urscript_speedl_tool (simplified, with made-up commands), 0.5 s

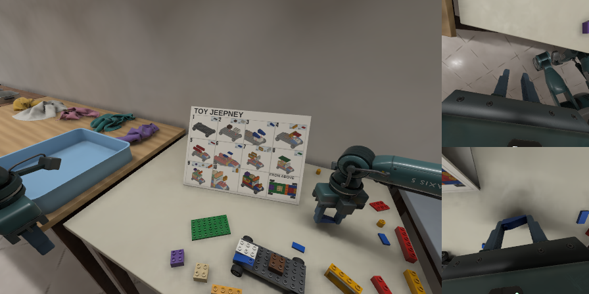R 311 453 328, 0 100 1, 100 0 -6, 47. L -350 341 194, 0 100 0, 89 0 -46, 26. Base. Camera 489, 0 53 85, 100 0 0

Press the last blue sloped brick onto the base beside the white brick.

right: speedl(in_tool([-0.031, -0.096, -0.024, -0.01, -0.02, -1.20]), a=5)
right: rq_move(169)
left: speedl(in_tool([0.000, 0.000, 0.000, 0.00, 0.00, 0.00]), a=5)
left: rq_move(195)
set_base([0.000, 0.000, 0.000])
